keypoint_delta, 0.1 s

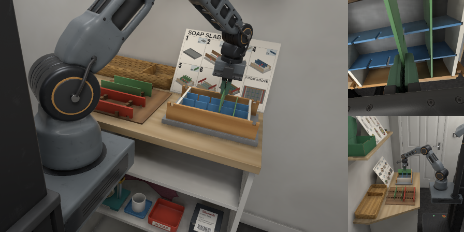R 208 285 787, 1 100 4, 95 0 -31, 3. Base. Camera 415, 5 46 89, 99 -11 0

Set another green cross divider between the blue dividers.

R501502498505500499496500502 B500500500
